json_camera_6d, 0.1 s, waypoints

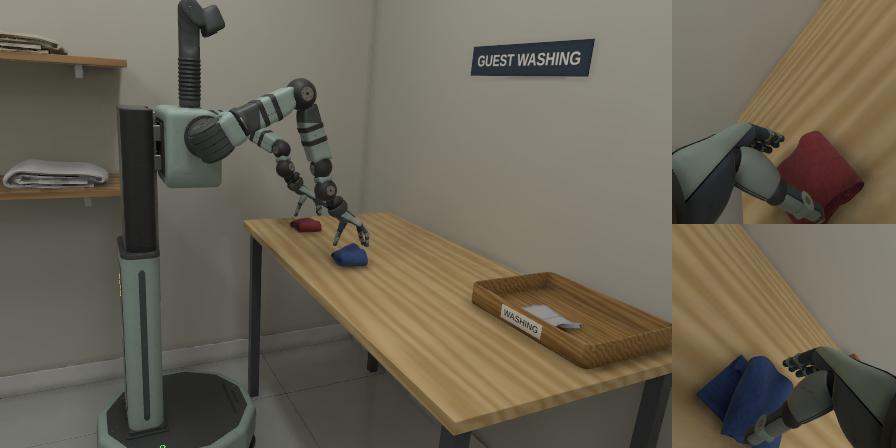R 45 61 1657, -7 97 25, 95 -1 30, 81, tips 13 -10 103, 18 86 105, 4 90 105, -11 90 102. L -109 -41 1998, -6 97 25, -90 5 -43, 81, tips 13 11 103, 17 -88 104, 3 -90 106, -11 -90 102. Base. Camera 548, 6 -96 -26
{"right": {"position": [0.045, 0.061, 1.657], "rotation": [-0.291, -0.261, 0.921, 0.954, -0.012, 0.298], "gripper": 0.081, "thumb": [0.013, -0.010, 0.103], "index": [0.018, 0.086, 0.105], "middle": [0.004, 0.090, 0.105], "ring": [-0.011, 0.090, 0.102]}, "left": {"position": [-0.109, -0.041, 1.998], "rotation": [0.431, 0.252, -0.866, -0.900, 0.053, -0.433], "gripper": 0.081, "thumb": [0.013, 0.011, 0.103], "index": [0.017, -0.088, 0.104], "middle": [0.003, -0.090, 0.106], "ring": [-0.011, -0.090, 0.102]}, "base": [0.000, 0.000, 0.000]}

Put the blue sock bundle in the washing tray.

{"right": {"position": [0.042, 0.096, 1.667], "rotation": [-0.291, -0.260, 0.921, 0.954, -0.012, 0.299], "gripper": 0.081, "thumb": [0.013, -0.010, 0.103], "index": [0.018, 0.088, 0.105], "middle": [0.004, 0.090, 0.105], "ring": [-0.011, 0.090, 0.102]}, "left": {"position": [-0.112, -0.006, 2.009], "rotation": [0.437, 0.254, -0.863, -0.897, 0.055, -0.438], "gripper": 0.080, "thumb": [0.013, 0.010, 0.104], "index": [0.017, -0.089, 0.105], "middle": [0.003, -0.089, 0.105], "ring": [-0.011, -0.089, 0.103]}, "base": [0.000, 0.001, 0.000]}
